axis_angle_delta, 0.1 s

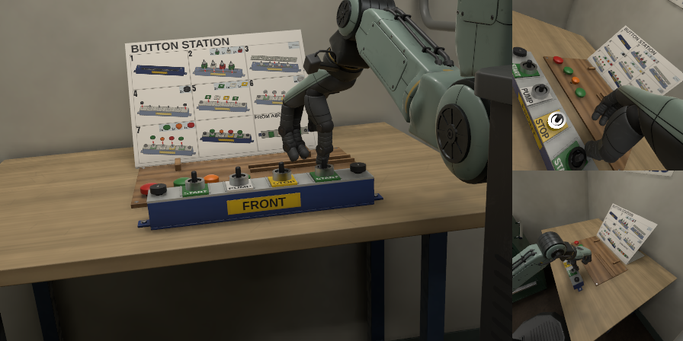R 538 71 68, 1 1 -100, 92 38 1, 43, tips 19 23 149, 31 85 150, 8 85 150, -14 48 80. Base. Camera -371 326 331, 94 -16 -29, -19 -98 -7

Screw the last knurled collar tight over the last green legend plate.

position: -1.3 -1.8 0.0; rotation: -0.41 0.86 0.29 0.4; gripper: 5.3; thumb: -0.2 -1.0 0.0; index: 0.0 0.0 0.0; middle: 0.0 0.1 0.0; ring: 0.0 0.0 0.0
base: 0.0 0.0 0.0
